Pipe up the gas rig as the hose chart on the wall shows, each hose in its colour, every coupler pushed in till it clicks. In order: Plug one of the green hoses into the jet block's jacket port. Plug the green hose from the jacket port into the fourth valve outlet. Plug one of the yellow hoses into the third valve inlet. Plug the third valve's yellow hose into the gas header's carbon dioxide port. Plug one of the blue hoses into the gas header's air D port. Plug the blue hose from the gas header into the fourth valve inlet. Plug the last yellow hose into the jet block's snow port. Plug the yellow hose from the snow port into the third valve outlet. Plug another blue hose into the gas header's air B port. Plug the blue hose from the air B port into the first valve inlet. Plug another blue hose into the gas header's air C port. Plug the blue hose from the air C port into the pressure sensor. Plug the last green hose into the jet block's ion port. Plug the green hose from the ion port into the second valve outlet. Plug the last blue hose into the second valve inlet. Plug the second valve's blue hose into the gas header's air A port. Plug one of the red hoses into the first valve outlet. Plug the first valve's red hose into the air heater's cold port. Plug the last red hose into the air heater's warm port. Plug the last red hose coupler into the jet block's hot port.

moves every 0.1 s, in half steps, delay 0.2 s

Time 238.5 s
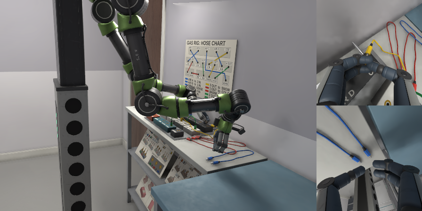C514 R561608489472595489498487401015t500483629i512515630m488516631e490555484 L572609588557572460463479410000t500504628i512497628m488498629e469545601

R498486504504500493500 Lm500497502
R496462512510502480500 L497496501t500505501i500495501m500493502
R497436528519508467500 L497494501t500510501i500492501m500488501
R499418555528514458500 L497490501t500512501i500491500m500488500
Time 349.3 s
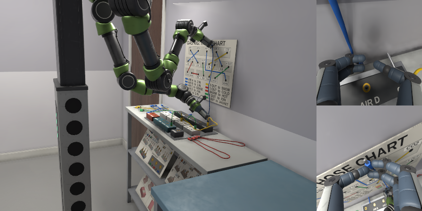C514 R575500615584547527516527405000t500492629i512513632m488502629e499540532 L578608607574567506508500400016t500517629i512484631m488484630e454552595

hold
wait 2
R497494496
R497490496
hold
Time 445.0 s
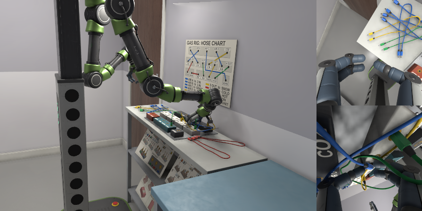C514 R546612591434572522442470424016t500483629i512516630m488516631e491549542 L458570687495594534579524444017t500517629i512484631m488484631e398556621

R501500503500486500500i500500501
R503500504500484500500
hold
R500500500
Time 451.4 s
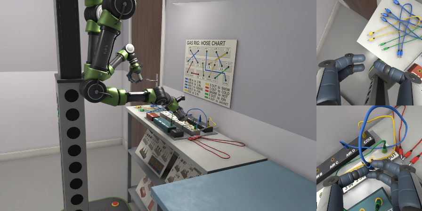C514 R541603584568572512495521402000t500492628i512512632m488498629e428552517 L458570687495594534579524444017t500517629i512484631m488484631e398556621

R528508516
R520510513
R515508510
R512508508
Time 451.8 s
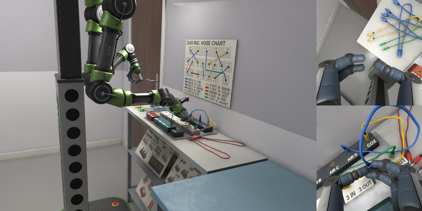C514 R546604587568572512495521402000t500492628i512512632m488498629e433554520 L458570687495594534579524444017t500517629i512484631m488484631e398556621

R508508506
R504510502
R500512500
R496512498
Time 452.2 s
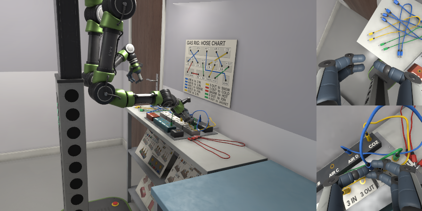C514 R549606589568572512495521402000t500492628i512512632m488498629e436555522 L458570687495594534579524444017t500517629i512484631m488484631e398556621

R489508495
R480504490t500507496i500490495m500497498
R473500486
R471498485
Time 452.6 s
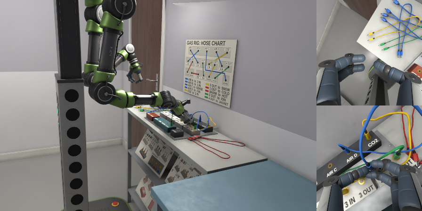C514 R547608588568572512495521402000t500492628i512512632m488498629e436555521 L458570687495594534579524444017t500517629i512484631m488484631e398556621

R473500482
R477500479
R479500476
R479498476
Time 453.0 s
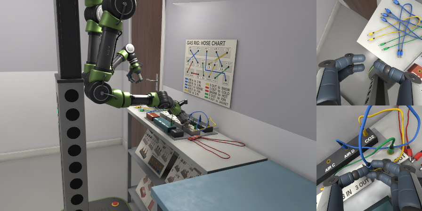C514 R544608586568572512495521402000t500492628i512512632m488498629e433554519 L458570687495594534579524444017t500517629i512484631m488484631e398556621

R481498477
R481500477t500508495i500489494m500496497
R484502478t500507496i500490494m500496498
R487504482
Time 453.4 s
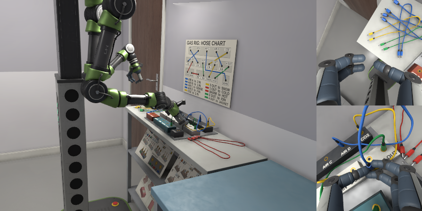C514 R541608582568572512495521402000t500492628i512512632m488498629e428553518 L458570687495594534579524444017t500517629i512484631m488484631e398556621

R489506486
R491506487
R487504486
R483502485
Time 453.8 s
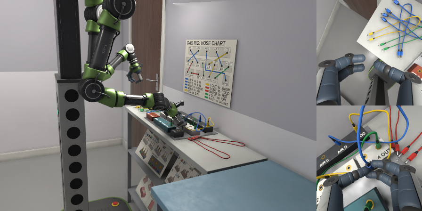C514 R538609579568572512495521402000t500492627i512512632m488498629e425552517 L458570687495594534579524444017t500517629i512484631m488484631e398556621

R479500485
R477500484
R477500484
R479500485
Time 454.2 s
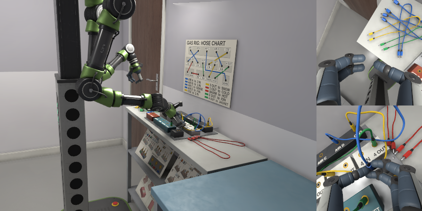C514 R536609577568572512495521402000t500492627i512512632m488498629e423551517 L458570687495594534579524444017t500517629i512484631m488484631e398556621

R484498487
R488498492
hold
hold
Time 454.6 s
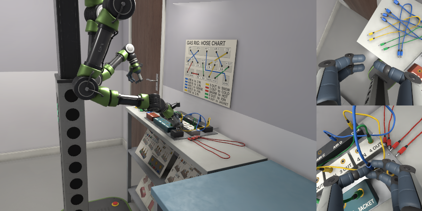C514 R533609575568572512495521402000t500492627i512512632m488498629e419549516 L458570687495594534579524444017t500517629i512484631m488484631e398556621

R502500501
R507500504
R512500506
R516500508
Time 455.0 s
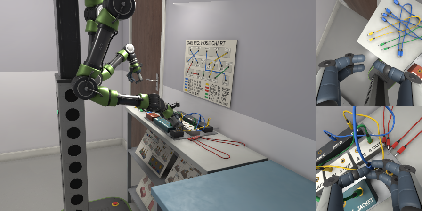C514 R533609575568572512495521402000t500492627i512512632m488498629e419549515 L458570687495594534579524444017t500517629i512484631m488484631e398556621

R519498507
R517500506
R517500506
R516500508
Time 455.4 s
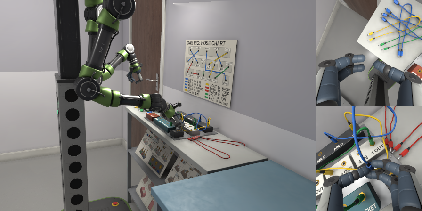C514 R535609576568572512495521402000t500492627i512512632m488498629e421550516 L458570687495594534579524444017t500517629i512484631m488484631e398556621

R515496505
R512494504
R511492501
R511492501
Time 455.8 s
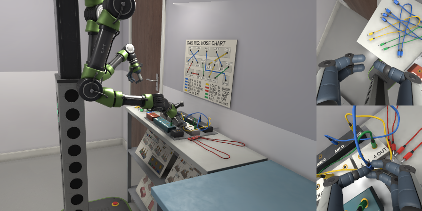C514 R538609577568572512495521402000t500492627i512512632m488498629e423551518 L458570687495594534579524444017t500517629i512484631m488484631e398556621

R510494503
R512496504
R511498505
R511498505
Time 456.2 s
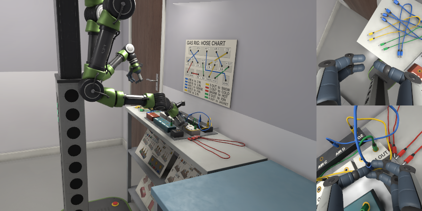C514 R540608578568572512495521402000t500492627i512512632m488498629e425552519 L458570687495594534579524444017t500517629i512484631m488484631e398556621

R511498505
R512498506
R512500506
R512500506
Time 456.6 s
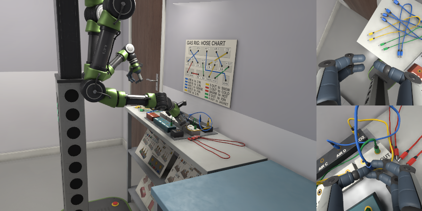C514 R542608579568572512495521402000t500492627i512512632m488498629e427553520 L458570687495594534579524444017t500517629i512484631m488484631e398556621

R512500504
R512498504
R507494504
R504490505
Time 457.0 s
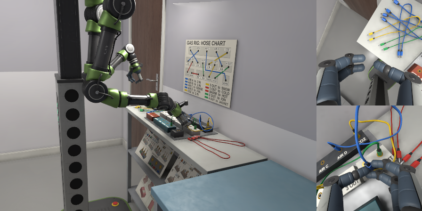C514 R544608580568572512495521402000t500492627i512512632m488498629e429553520 L458570687495594534579524444017t500517629i512484631m488484631e398556621

R502486505
R499484506
R489480508
R481478511
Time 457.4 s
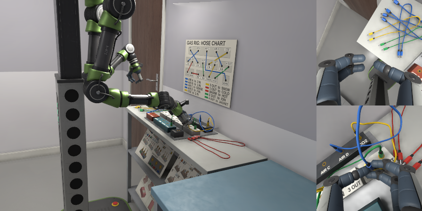C514 R545607580568572512495521402000t500492627i512512632m488498629e430553521 L458570687495594534579524444017t500517629i512484631m488484631e398556621

R474476511
R473476513
R479482510
hold
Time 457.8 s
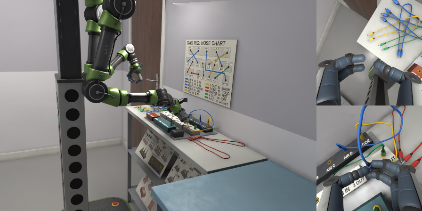C514 R542603583568572512495521402000t500492627i512512632m488498629e428553518 L458570687495594534579524444017t500517629i512484631m488484631e398556621

R495496502
hold
hold
R521506499501502498500
R538512499504504497500
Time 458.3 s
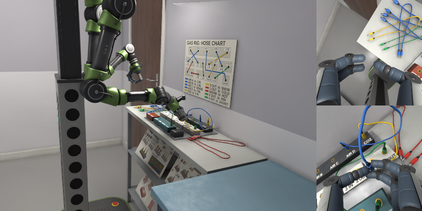C514 R541602583568572512495521402000t500492627i512512632m488498629e428552517 L458570687495594534579524444017t500517629i512484631m488484631e398556621

R544520502
R534528504505504498500
R521526504
R508520502
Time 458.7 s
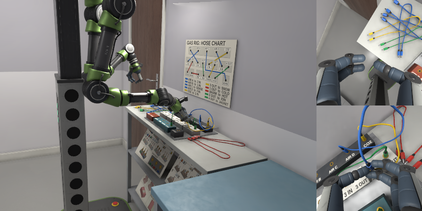C514 R546604584569571512494523403000t500492627i512512632m488498629e432554520 L458570687495594534579524444017t500517629i512484631m488484631e398556621

R502514501
R499512502
R499508502
R497506501
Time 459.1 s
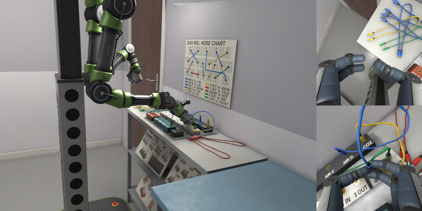C514 R548607584569571512493524403000t500492627i512512632m488498629e433554521 L458570687495594534579524444017t500517629i512484631m488484631e398556621

R494506499
R490506497
hold
R492504498t500508495i500488493m500495496
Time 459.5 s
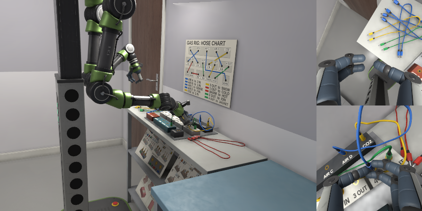C514 R548608584570571512493524403000t500492627i512512632m488498629e433554521 L458570687495594534579524444017t500517629i512484631m488484631e398556621

Rt500510493i500487492m500494495
Rt500512492i500485491m500492494
Rt500513491i500484490m500491494
Rt500515489i500482489m500491493
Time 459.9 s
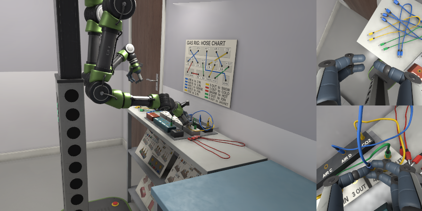C514 R547609584570571512493524403000t500492627i512512632m488497628e433554521 L458570687495594534579524444017t500517629i512484631m488484631e398556621

Rm500491493
R495504502
R493506501
R489508499
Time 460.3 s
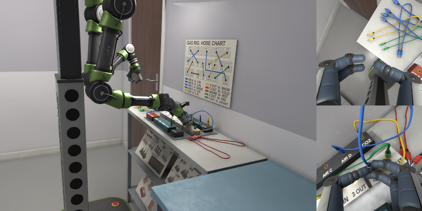C514 R547609584570571512493524403000t500493627i512513632m488496627e433554521 L458570687495594534579524444017t500517629i512484631m488484631e398556621

R487510498
R491510500
hold
hold
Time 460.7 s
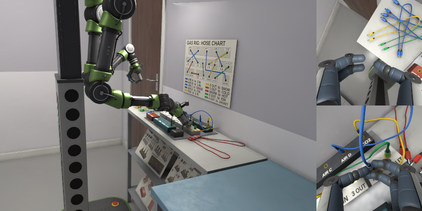C514 R546609584570570512493524403000t500493627i512513632m488496627e432554520 L458570687495594534579524444017t500517629i512484631m488484631e398556621

R496506500
R495506502
R494508504
R493510505
R496510503
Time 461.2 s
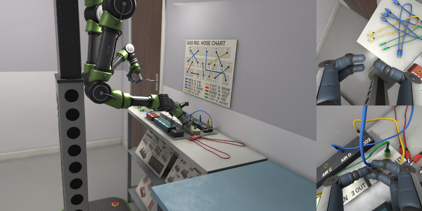C514 R546609584570570512493524403000t500493627i512513632m488496627e432554520 L458570687495594534579524444017t500517629i512484631m488484631e398556621

R500510500
R499508497
R497508496
R493508496
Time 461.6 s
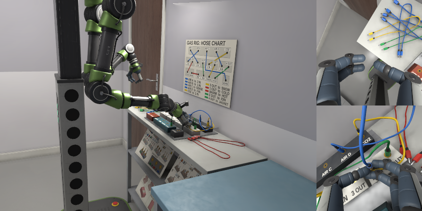C514 R546610584570570512493524403000t500493626i512513632m488496627e433554520 L458570687495594534579524444017t500517629i512484631m488484631e398556621

R489508499
R493508501
R497508501
Ri500481488
